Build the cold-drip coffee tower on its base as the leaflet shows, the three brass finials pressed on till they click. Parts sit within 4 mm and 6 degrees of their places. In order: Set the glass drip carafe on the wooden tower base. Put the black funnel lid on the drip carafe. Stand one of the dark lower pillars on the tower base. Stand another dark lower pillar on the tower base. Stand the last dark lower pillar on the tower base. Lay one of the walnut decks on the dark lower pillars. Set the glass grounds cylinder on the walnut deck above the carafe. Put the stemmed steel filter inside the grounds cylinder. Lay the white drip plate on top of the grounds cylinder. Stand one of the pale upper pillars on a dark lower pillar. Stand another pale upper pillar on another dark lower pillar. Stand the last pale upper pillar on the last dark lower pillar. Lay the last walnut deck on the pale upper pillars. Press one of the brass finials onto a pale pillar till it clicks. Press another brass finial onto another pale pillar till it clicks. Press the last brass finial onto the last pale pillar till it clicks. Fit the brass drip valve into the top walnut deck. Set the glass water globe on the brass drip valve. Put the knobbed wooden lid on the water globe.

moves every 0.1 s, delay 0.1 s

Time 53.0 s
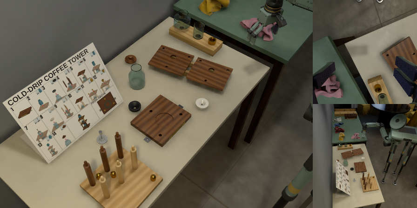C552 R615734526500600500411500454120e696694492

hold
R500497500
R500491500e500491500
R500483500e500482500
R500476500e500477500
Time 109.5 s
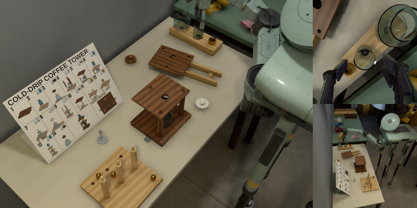C552 R554755583499600499491501600077e609706513

hold
hold
R499507500500500500494
R498513500500500500489
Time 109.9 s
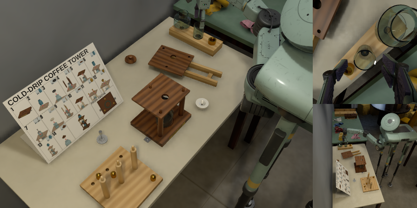C552 R554755584499600500491500600077e609706513

R499516500
R500514500
R500509500
hold
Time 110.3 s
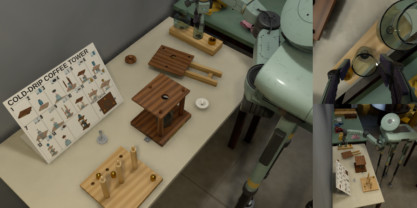C552 R554761584499600500491500600066e610709513

hold
R500500499500500500476
hold
R500500500
hold
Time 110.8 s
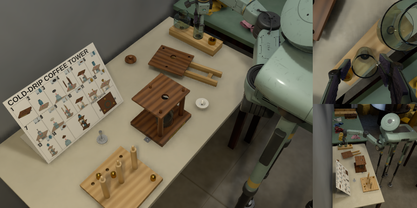C552 R554762583499600500491500600061e610709513

hold
hold
hold
hold
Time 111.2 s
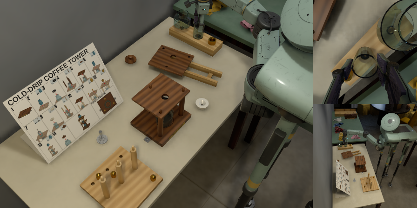C552 R554762583499600500491500600053e610709513

R500490500
R500479500
R498470497
R496466492500499500500
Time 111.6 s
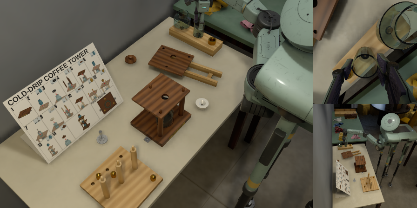C552 R554757583499600499491500600053e609707513

R489462478
R482460464500498500500
R478465454500497500500
R476468448499497500500
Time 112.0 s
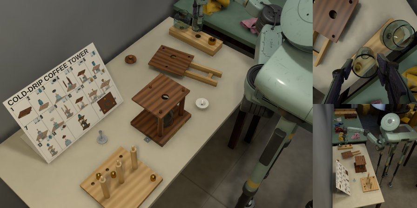C552 R549742575499600500489500599053e611699511

R477473445499497500500e508473490
R478475444499496500500
R479476443499496500500
R479477441499497500500
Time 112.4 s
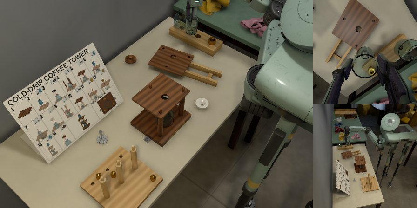C552 R539729552500600501484499599053e615689507

R480479440499497500500
R481480439499496500500
R482483439498496500500e493492499
R482486439498496500500e489493500
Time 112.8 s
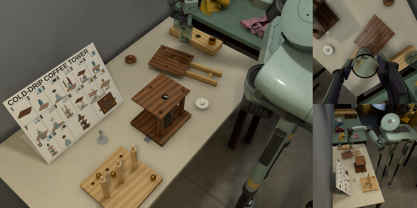C552 R530720526500600501478499598053e615682504

R481488438499496500500
R481491437499496500500
R481495437499496501500
R481498436499496501500e475491501
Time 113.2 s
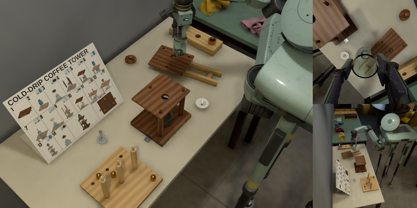C552 R522715500500600500473500596053e610677503

R482502436499497500500e467499506
R481506436499497500500e459505509
R481510439499497500500e456506507
R483511443e454507505
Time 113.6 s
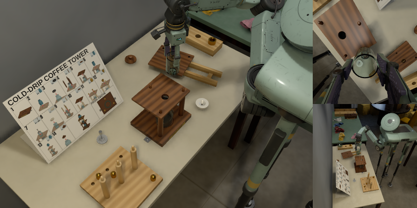C552 R514716473500600501468499595053e596675505

R487510454499498500500e462503501
R490508467e471506502
R495505483e483507502
R498501494499500501500
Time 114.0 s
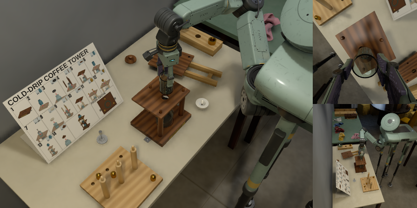C552 R508720453500600500465500594053e580677506

hold
hold
R500501500
R500502500
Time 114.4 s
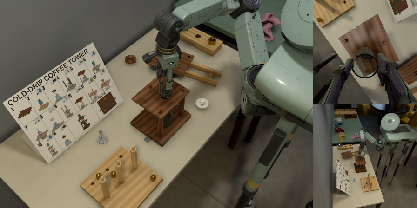C552 R508720452499600499465500594053e578678506

R500503500
R500504500
R500505500
R500506500
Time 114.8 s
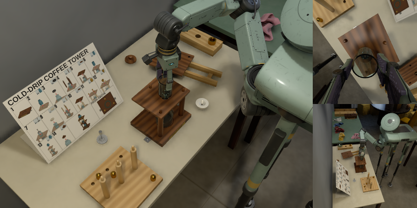C552 R508722452499600499465500594053e578678507

R500506500
R500505500
R500505500
R500506500
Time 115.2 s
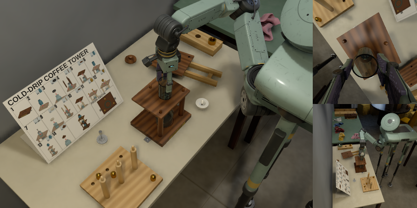C552 R508724452499600499465500594053e578679507

R500506500
R500505500
R500505500500500500513
hold
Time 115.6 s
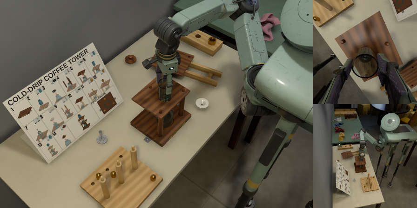C552 R508727452499600499465500594053e578680507

hold
hold
hold
hold
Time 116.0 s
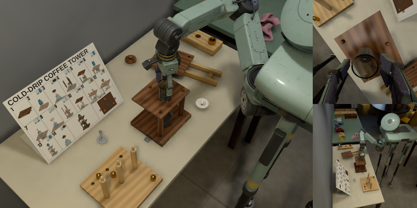C552 R508728452499600499465500594066e578681508

R500490500
R500480500
R496474499
R490473497500500500497
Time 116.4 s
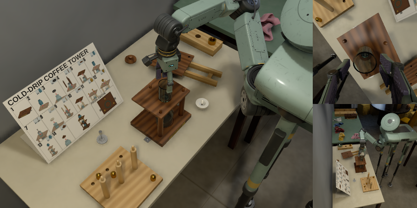C552 R508722452499600499465500594067e579679507

R477480492e474492491
R465492488500500500490e456504492
R455506484e449508490
R450518482500500500489e450506485
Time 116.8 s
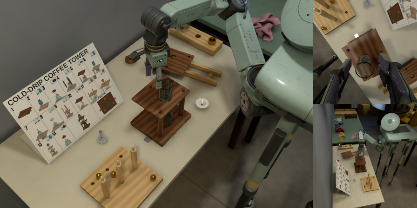C552 R496715448499600499465501594057e567677504

R450527481e454507483
R454533482501500501489e458511484
R456538484
R458541485500500501489
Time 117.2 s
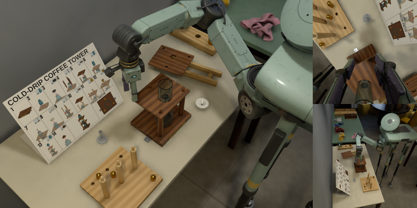C552 R475727440500600500465500594043e547680497

R459542486
R459543487500500501494
R460544488
R462544490
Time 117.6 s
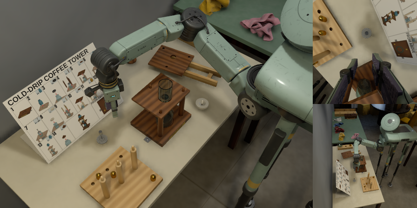C552 R457745434501600500465500594033e531689490

R468544492
R474542493
R484535496
R492524499
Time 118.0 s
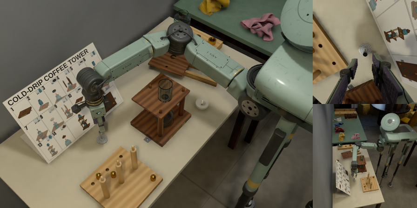C552 R444763431501600500465500594033e520699482

R497513500
hold
hold
hold
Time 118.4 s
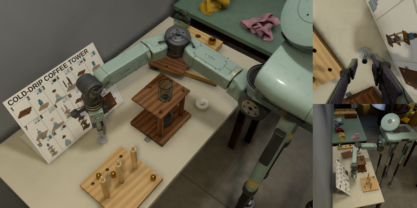C552 R443768431500600500465500594033e518702481

R501503501500500500495
R502507501500500500491
R502509500
R501508500
hold
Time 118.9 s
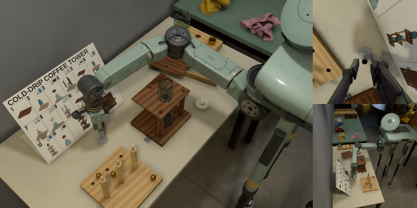C552 R444771431500600500465500594024e518703482

hold
R500500500500500500476
hold
hold
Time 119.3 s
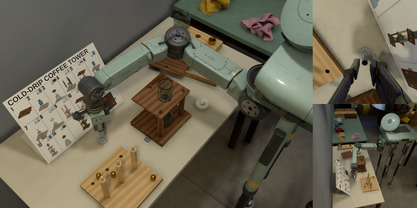C552 R444772431500600500465500594021e518704482

hold
hold
hold
hold
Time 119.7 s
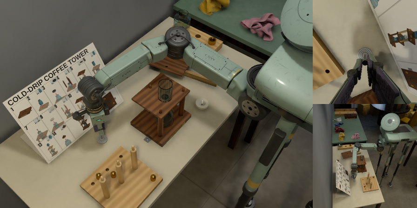C552 R444772431500600500465500594011e518704482

hold
R500488500
R500474500
R502457502
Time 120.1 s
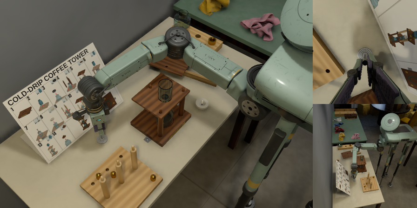C552 R444770431500600500465500594011e519703482

R505446503
R510441505
R517439507
R527444512
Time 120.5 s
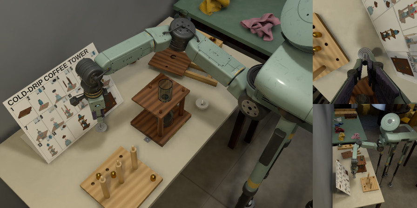C552 R446749432499600500465500594010e522692482

R536451517
R542457519
R547460521
R549462520
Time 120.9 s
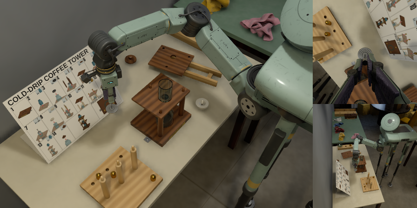C552 R460726438498600500465500594010e535681489

R549462518
R551464517
R554469516500500499500e543493516
R555481514
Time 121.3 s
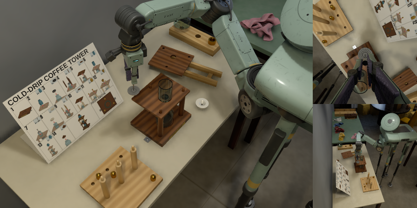C552 R482710446498600500465500594010e554673497

R554493512
R544503509
R531508506
R516506503
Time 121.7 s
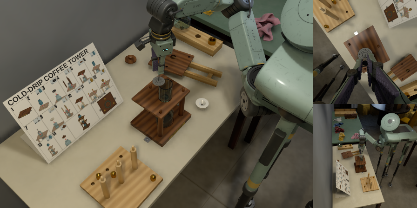C552 R504705451498600500465499594010e572674503

hold
hold
hold
R500502500
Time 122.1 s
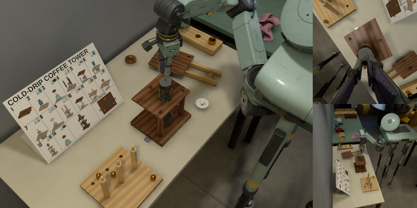C552 R508707452499600500465500594010e575676505

R500504500
R500506500499500499500
R499506500
R499505500
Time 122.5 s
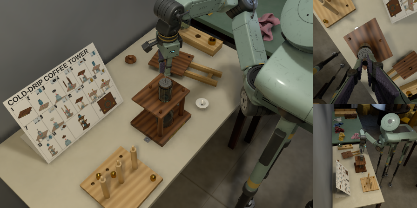C552 R508708452500600499465500594010e575677505

R500505499
R501506499
R500506500
R500505501
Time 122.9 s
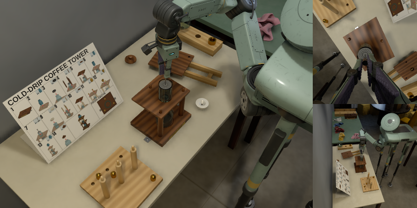C552 R508711451500600499465501594010e575678506

R500505500
R500505500
R500506500
R500506500
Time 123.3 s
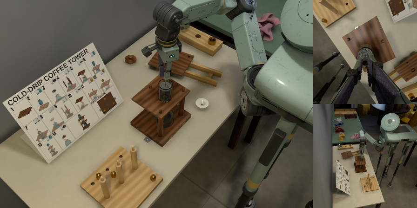C552 R508713452500600499465501594010e575679506

R500505500
R500505500
R500505500
R500505500
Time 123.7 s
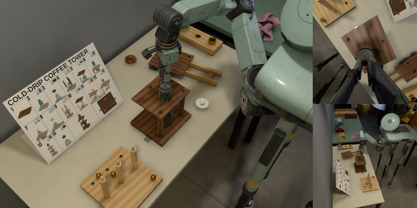C552 R508715452500600499465501594010e575680507

R500506500
R500506500
R500505500
R500505500
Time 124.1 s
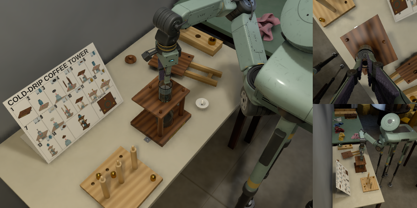C552 R508718452500600499465501594010e576681507

R500506500
R500506500
R500505500
R500505500
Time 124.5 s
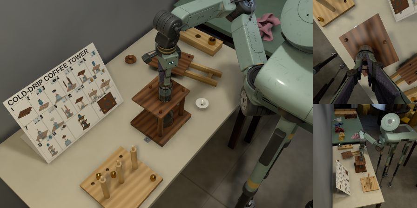C552 R508720452500600499465501594010e576682508

R500505500
R500505500500500500511
hold
hold
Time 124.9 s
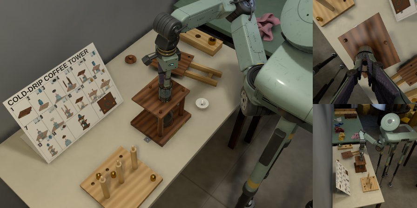C552 R508723452500600499465501594010e576683508

hold
hold
hold
hold
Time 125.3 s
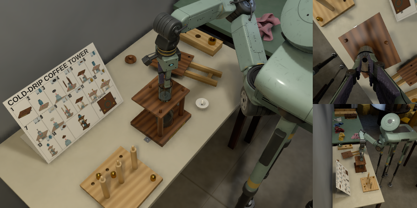C552 R508722451500600499465501594018e576683508

hold
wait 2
R500492500500501500500
R500483501500501500504
R501479502500502501500
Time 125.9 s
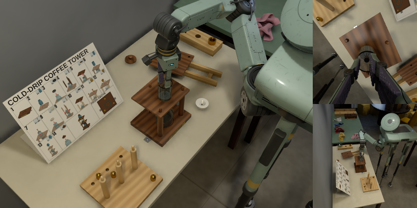C552 R508721452500600499466501594021e576682508

R502480503500502501500
R501488503
R500496501500501500500
R500500500
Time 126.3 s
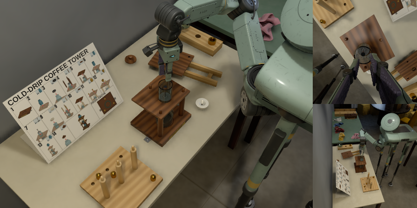C552 R509713453499600499468500595025e577679507

hold
hold
hold
B497499500
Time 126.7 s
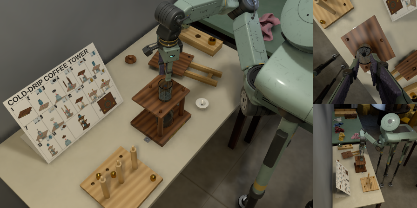C552 R509713453499600499469500595025e577679507

B487495500
B472489500
B459484501
B452481501
